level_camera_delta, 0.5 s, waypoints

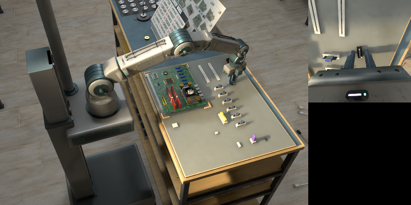R 403 1226 1228, 0 100 0, 88 0 48, 27. Base. Camera 1257, 0 75 66, 100 1 0

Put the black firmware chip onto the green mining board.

R500504500499500501500 B500500500
